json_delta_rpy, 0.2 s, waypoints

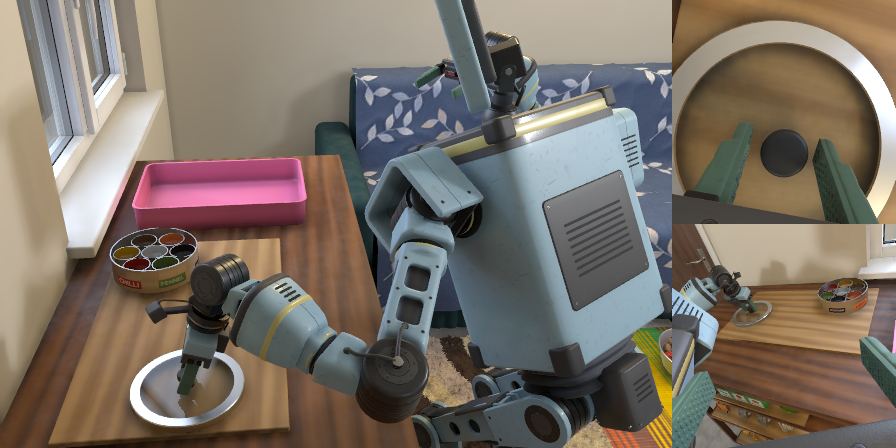R 365 -60 1196, 1 95 -30, 100 -3 -6, 110. L 184 685 864, 19 29 -94, 85 -53 1, 47. Base. Camera -639 995 1625, 70 -53 -48, -60 -80 1

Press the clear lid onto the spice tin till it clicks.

{"left": {"position": {"x": 0.0, "y": 0.1, "z": 0.1}, "grip": 0.13}}
